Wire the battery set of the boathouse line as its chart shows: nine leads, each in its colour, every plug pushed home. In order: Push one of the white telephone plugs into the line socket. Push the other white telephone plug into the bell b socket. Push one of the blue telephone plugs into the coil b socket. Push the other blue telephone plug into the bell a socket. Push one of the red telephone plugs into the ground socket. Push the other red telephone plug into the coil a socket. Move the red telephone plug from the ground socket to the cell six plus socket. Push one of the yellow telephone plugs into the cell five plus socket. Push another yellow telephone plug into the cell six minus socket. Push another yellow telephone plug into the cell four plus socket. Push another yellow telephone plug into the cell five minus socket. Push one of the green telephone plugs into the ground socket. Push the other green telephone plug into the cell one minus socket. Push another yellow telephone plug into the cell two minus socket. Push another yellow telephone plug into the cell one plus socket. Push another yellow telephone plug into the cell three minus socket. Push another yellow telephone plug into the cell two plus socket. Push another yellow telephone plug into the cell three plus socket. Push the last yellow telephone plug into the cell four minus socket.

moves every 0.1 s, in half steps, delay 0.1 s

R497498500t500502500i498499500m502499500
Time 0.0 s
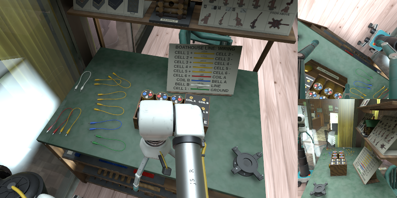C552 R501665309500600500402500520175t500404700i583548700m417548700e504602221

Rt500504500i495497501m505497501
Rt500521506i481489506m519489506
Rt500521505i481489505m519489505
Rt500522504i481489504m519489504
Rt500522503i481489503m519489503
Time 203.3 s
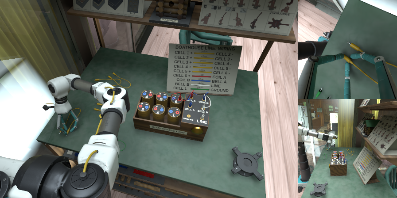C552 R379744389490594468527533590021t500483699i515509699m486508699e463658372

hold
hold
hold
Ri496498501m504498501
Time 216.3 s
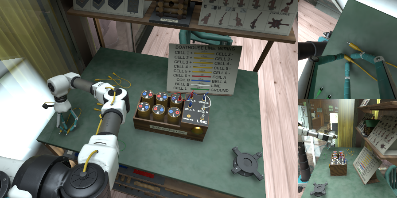C552 R379743390491594468528533590022t500483700i515509700m485509700e463659371

R497506494
R498506493500500500500
R497506492
hold
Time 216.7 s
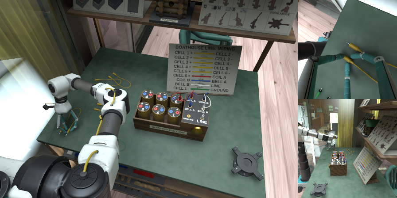C552 R378744390490594468528533590021t500483700i515509699m485508699e463660371

hold
hold
hold
hold
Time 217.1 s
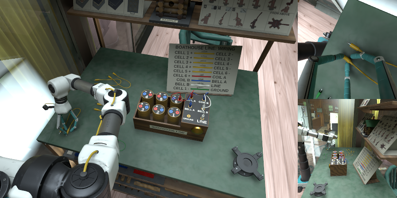C552 R378744389490594468528533590021t500483700i514509699m486508699e463660371

Ri501500501m498501501
Ri496498501m504498501
Ri497498501
Ri496498501
Ri496498501m505498501
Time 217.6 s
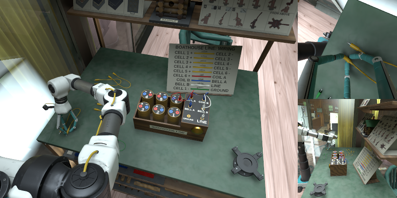C552 R378744389490594468528533590017t500482700i512506700m488506700e463660371

Ri495498500m505499500
Rm506499500
hold
hold
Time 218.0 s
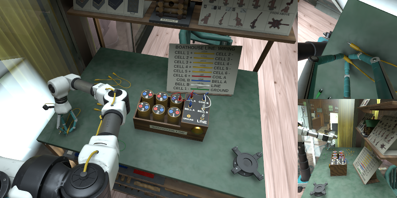C552 R378744389490594468528533590014t500482700i510504701m490505701e463660371

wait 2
Rt500505500i500503499
Rt500506499i502505499
Rt500507499i501506499m503500500
Rt500507498i499503498
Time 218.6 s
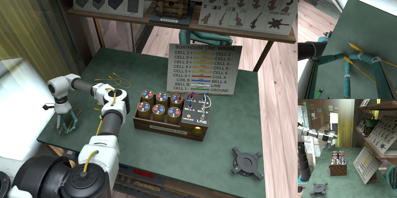C552 R378744389490594468528533590015t500483700i511507700m490505701e463660371

Rt500507498i497500499
Ri494496499
hold
R497506497t500497501i498495500
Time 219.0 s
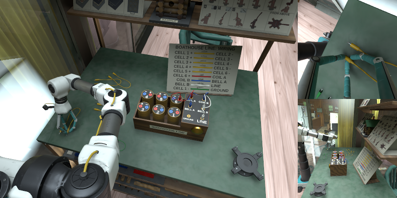C552 R378744389490594468528533590013t500487699i511509699m490505701e463660371

Rt500495501i498493500
Rt500494501i499492500
Ri497493499
Rt500500501i495496498
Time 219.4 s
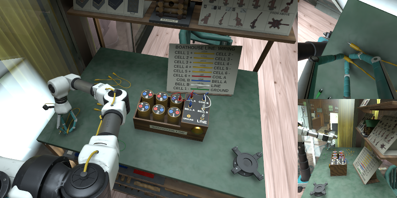C552 R378744389490594468528533590015t500482700i512504700m490504701e463660371

Rt500505499i493500497
hold
R497494492511500497500t500505498i492499498m508497497
R494478483534500490500t500507498i488494496m512494495
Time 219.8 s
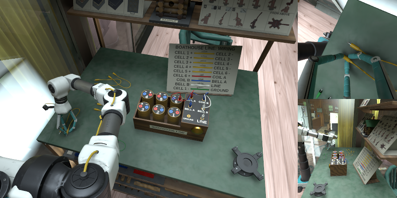C552 R378744389490594468528533590014t500482700i511504700m491504701e463660371

R490466475556500483500m513493495
R490462469568500478500
R489472468571500478500i489496496m512496496e473430518
R489486468571500478500e444440514
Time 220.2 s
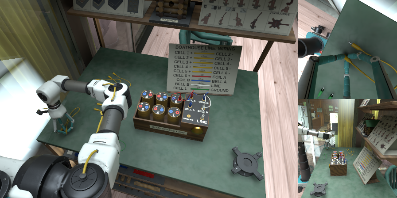C552 R378741388498600492529508595010t500485699i510502700m491503700e464651373

R489496471571500478500
R489504471573500477500
R489506476560500482500i488497496m513497495
R492510485538500488500
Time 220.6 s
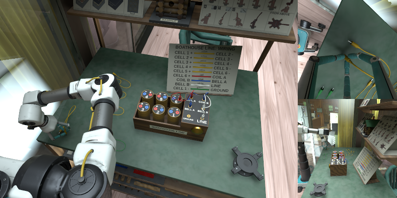C552 R377739385510594533528466590010t500485699i510502700m492503700e453642375

R495508490
R498508487
R493506480
R493506475
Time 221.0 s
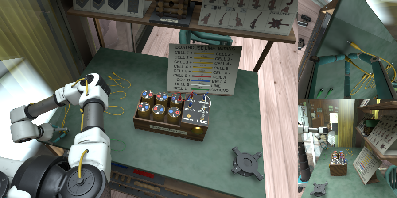C552 R377740384515587548526450583010t500486699i511503700m492505700e444641374

R492504473t500501500
R493504475
R492498479i487496496
R495490485
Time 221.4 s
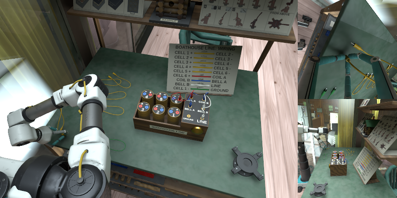C552 R376740381515586548526450583008t500486699i510503700m494505699e442642374

R497476492493502502500i488498496
R501460501483502504500t500502499m511495496
R503452508473500508500i488498496
R503454511466500510500
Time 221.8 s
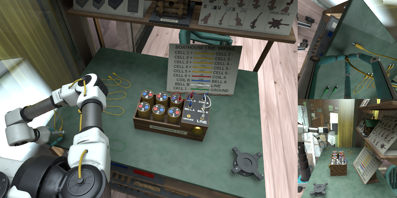C552 R375737379514588545526453584008t500486699i509502700m494504699e443641374

R503466511472500510500m510496497
R500480506482500505500
Ri487498495m511496496
Rm511495496
